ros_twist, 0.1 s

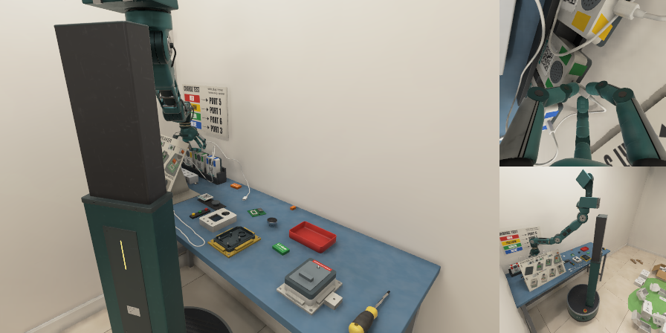R 637 141 984, 54 -30 -79, 69 -38 61, 13, tips 0 -15 151, 12 7 152, -13 7 152. Base. Camera -732 -561 1404, 90 28 -33, 29 -96 0

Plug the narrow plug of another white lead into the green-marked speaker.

twist: {linear: {x: -0.012, y: -0.012, z: -0.017}, angular: {x: 0.00, y: 0.00, z: 0.00}}
gripper: {position: 0.000}
thumb: {thumb_x: 0.000, thumb_y: 0.000, thumb_z: 0.000}
index: {index_x: 0.000, index_y: 0.000, index_z: 0.000}
middle: {middle_x: 0.000, middle_y: 0.000, middle_z: 0.000}
cmd_vel: {linear: {x: 0.000, y: 0.000}, angular: {z: 0.00}}
